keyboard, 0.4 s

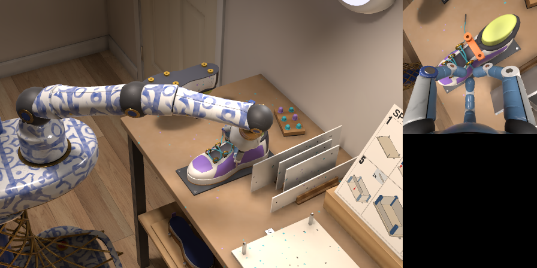R 127 1190 1358, -15 83 53, 77 44 -47, 13, tips 0 -15 132, 13 7 133, -13 7 132. Base. Camera 1313, 1 65 76, 100 -2 0

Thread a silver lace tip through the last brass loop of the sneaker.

> d1 f34 w4 i2 q4 l2 x1
